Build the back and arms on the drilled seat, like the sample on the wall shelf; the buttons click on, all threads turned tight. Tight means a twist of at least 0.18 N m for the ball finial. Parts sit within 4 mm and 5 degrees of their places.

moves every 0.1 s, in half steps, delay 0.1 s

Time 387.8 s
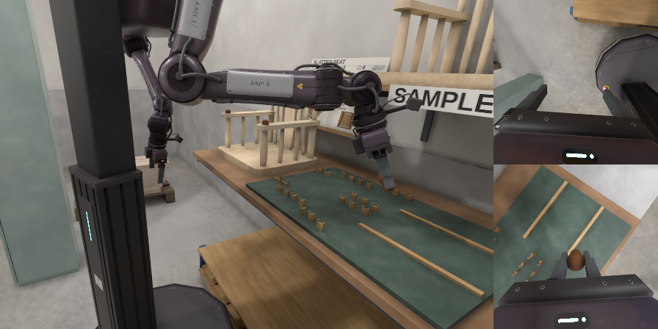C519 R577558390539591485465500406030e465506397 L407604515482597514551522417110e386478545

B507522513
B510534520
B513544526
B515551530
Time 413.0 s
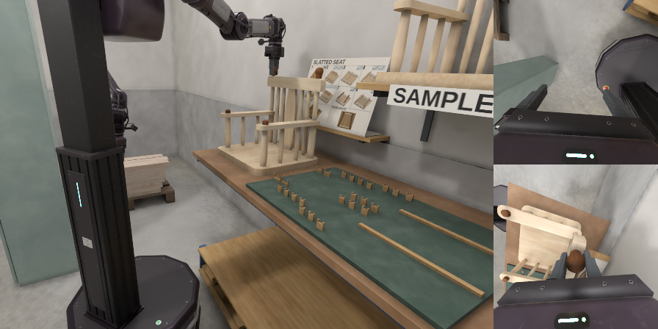C519 R532505612501600501575499566031e484461535 L347604557479597509571522433110e319478581

R498498496504604500500
R498498498502604500500
R498498496502604500500e493470517
R498498496502604500500
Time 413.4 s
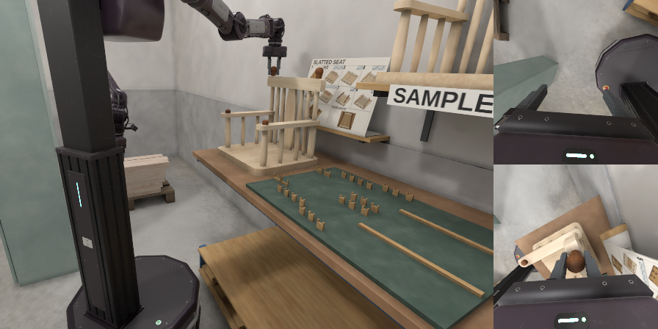C519 R532505612501600502600499493031e482460536 L347604557479597509571522433110e319478581

R498498496502606502500
R498498496502606502500
R496498496502604502500
R496498494502604502500
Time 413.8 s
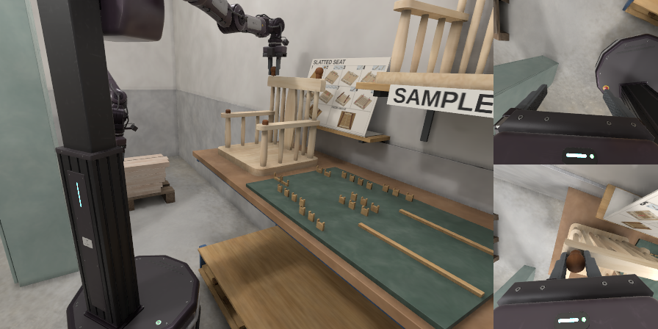C519 R532505612502600501564500423031e480452540 L347604557479597509571522433110e319478581

R496498494502604502500
R496498496504604504500e500478504
R496498496504606502500e502498500
R498498496504606502500e502504498
